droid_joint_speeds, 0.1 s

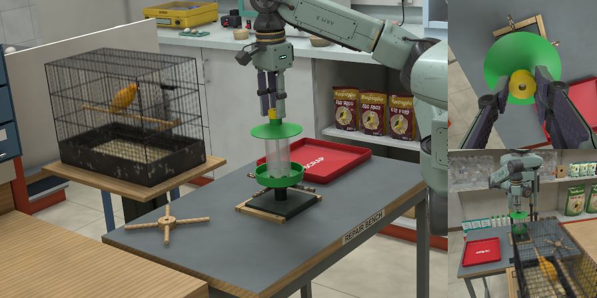R joints 56 113 -69 79 -70 114 -43, 729 -111 236, 0 0 -100, 96 -27 0, 30. Torso joints 615. Base. Camera -331 1054 701, 69 -65 -33, -71 -70 -9

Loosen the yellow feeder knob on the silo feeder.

[0.03, 0.05, -0.06, 0.02, 0.06, -0.06, -2.28, 0.83, 0.006, 0.000, 0.000, 0.00]
